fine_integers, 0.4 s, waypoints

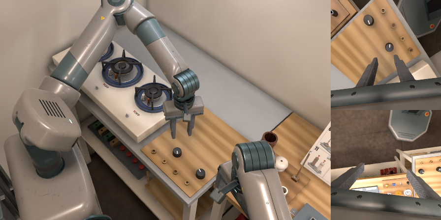R 432 -262 274, 0 0 -100, 0 100 0, 128. L 493 129 109, -1 1 -100, -97 24 1, 48. Base. Camera 108 -522 1135, 28 58 -77, 90 -44 0
43155,-26227,27408,-6,-31394,12,12800,49293,12871,10877,-19383,24678,208,4840,0,0,0

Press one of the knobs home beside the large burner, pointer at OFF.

43172,-26314,27372,-4,-31382,-4,12800,50340,-680,6615,-21415,23026,89,4840,-25,3,-3
